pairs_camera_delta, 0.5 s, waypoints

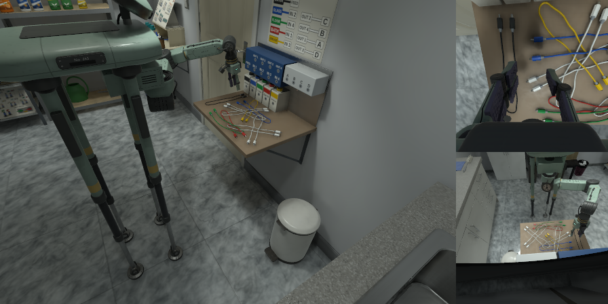R 45 -400 1392, 16 66 73, 47 60 -65, 48. Base. Camera 1495, 2 -78 -63

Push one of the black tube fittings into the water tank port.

position x=+29 y=-40 z=+101 rotation rx=+2.0 ry=+0.1 rz=+2.1 | base forward=+0 left=+0 turn_left=+0.0
